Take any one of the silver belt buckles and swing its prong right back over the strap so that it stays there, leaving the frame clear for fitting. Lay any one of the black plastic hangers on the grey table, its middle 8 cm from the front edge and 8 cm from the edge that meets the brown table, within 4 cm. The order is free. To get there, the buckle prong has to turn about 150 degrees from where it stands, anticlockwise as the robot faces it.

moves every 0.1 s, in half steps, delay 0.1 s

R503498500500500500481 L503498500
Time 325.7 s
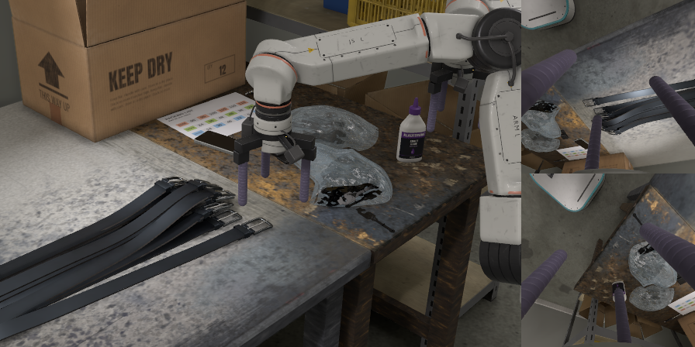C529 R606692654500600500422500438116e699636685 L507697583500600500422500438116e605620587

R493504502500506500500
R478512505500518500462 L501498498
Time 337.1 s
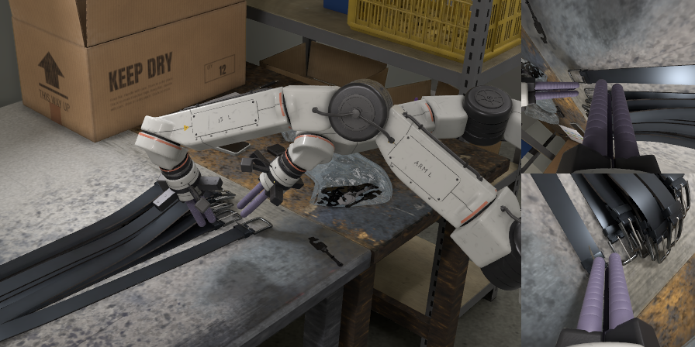C529 R492748647438578513433440543010e628689661 L475735619533591526429542443010e548651582

R490508490
R500500497497500503500 L504496498
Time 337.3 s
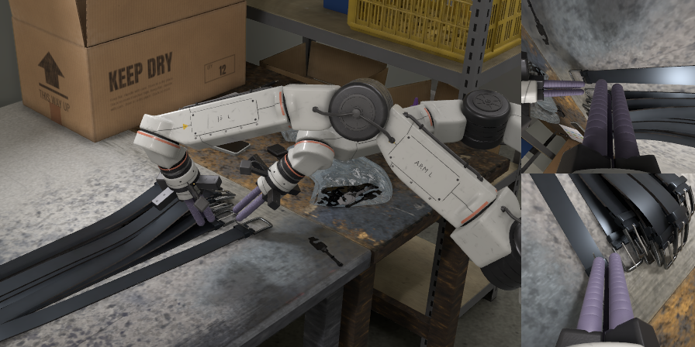C529 R490749646435575510436438545010e628692662 L475734618533591526429542443010e548650581

hold
hold
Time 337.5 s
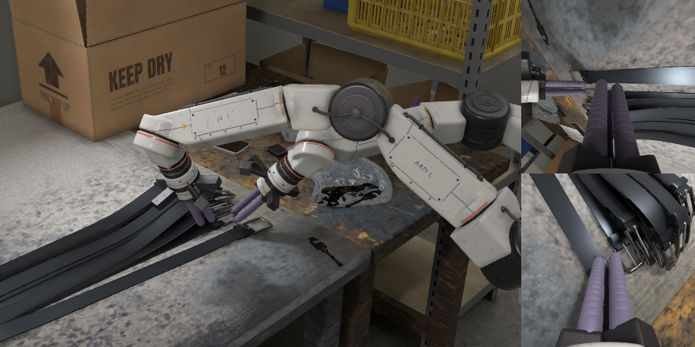C529 R490749646435575510436438546010e628693662 L475734618533591526429542443010e548650581

hold
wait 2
L506496499
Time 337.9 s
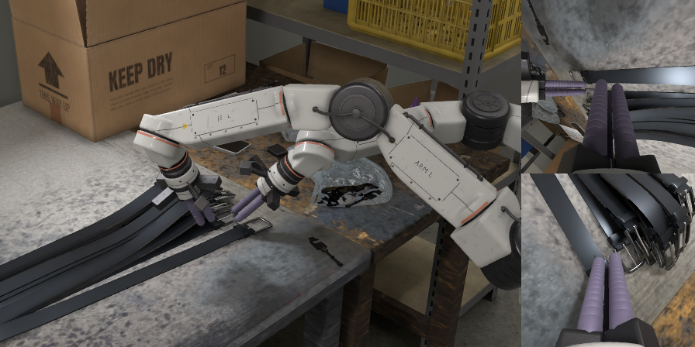C529 R490749646434575510436438546010e628693662 L475734618533591526429542443010e548650581

hold
hold
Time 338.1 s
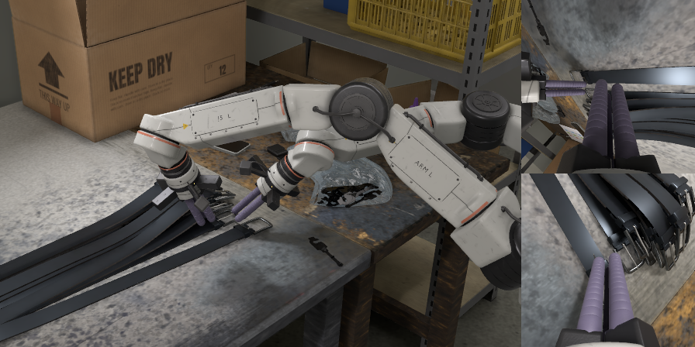C529 R490749646434575510436438546010e628693662 L475734618533591526429542443010e548650581

hold
hold
R506482499 L502492494e493510502
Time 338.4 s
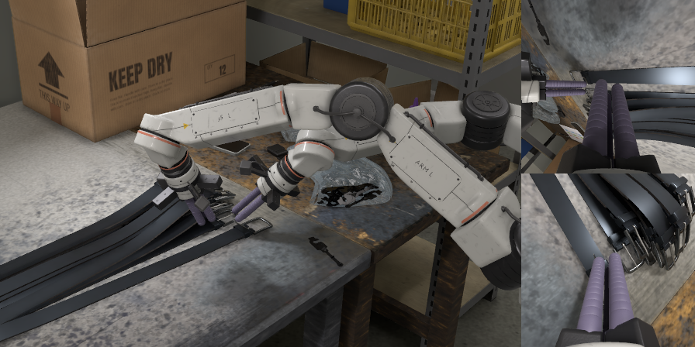C529 R490749646434575510436438546010e628693662 L475734618533591526429542443010e548650581

R508462499500500500515 L500484487500500500521e494508498
R517444501 L498480478e490504490
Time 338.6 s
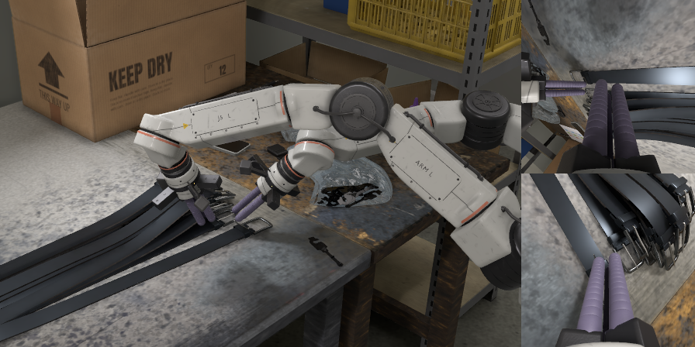C529 R490748646434575510436438546010e628692662 L475733617533591526429542443010e548650581

R529432503500500500540 L496480466500500500540e488504483
R542426505500500500532 L493484461500500500540e488504480
